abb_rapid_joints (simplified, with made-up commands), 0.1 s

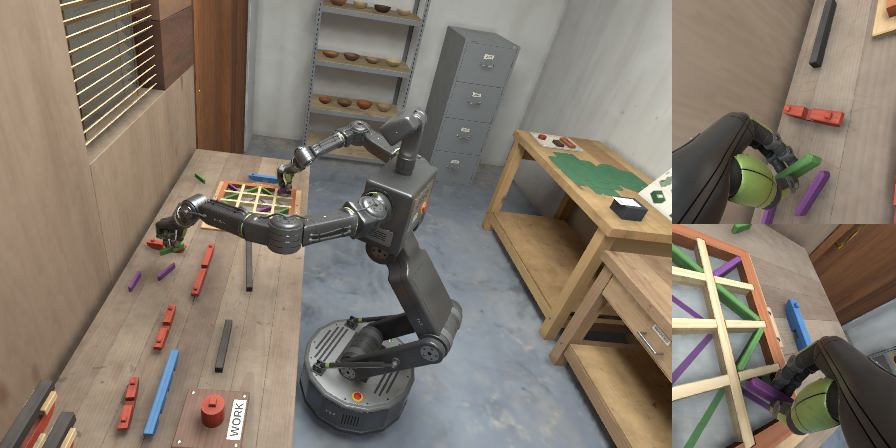R joints 96 22 -102 97 57 -87 94, 540 -82 61, -2 -11 -99, 96 -29 2, 6, tips 15 36 124, 23 56 125, 6 57 125, -10 42 57, -22 41 52. L joints 112 71 -119 73 98 -46 -17, 555 538 93, 5 20 -98, -97 23 0, 6, tips 14 -36 125, 24 -56 126, 6 -58 125, -10 -42 57, -22 -41 52. Torso joints 372. Base. Camera -332 1327 984, 33 -77 -54, -87 -48 14
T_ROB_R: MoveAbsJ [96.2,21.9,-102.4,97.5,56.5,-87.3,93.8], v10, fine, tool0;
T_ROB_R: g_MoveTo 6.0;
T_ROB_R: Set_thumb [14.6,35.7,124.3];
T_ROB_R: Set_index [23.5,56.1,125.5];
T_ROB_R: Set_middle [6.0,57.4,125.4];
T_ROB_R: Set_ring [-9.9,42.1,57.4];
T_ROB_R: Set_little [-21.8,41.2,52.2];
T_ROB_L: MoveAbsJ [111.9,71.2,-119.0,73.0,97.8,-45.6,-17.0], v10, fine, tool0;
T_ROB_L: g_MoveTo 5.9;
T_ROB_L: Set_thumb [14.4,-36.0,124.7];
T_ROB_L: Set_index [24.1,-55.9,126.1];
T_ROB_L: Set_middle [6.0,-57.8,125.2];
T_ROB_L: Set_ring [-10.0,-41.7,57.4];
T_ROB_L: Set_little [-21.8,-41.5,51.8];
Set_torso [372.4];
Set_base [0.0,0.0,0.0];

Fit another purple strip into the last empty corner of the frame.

T_ROB_R: MoveAbsJ [95.5,21.7,-102.7,97.2,55.8,-86.9,94.0], v40, fine, tool0;
T_ROB_R: g_MoveTo 0.0;
T_ROB_R: Set_thumb [16.8,44.6,122.5];
T_ROB_R: Set_index [22.4,50.7,123.5];
T_ROB_R: Set_middle [6.5,53.3,123.3];
T_ROB_R: Set_ring [-9.9,42.2,57.2];
T_ROB_R: Set_little [-21.5,41.2,52.1];
T_ROB_L: MoveAbsJ [111.9,71.2,-119.0,73.0,97.7,-45.6,-17.0], v10, fine, tool0;
T_ROB_L: g_MoveTo 0.0;
T_ROB_L: Set_thumb [15.9,-46.1,122.1];
T_ROB_L: Set_index [23.1,-50.2,124.2];
T_ROB_L: Set_middle [5.7,-53.8,123.4];
T_ROB_L: Set_ring [-10.3,-41.6,57.7];
T_ROB_L: Set_little [-21.0,-40.6,52.5];
Set_base [-0.2,0.2,0.0];
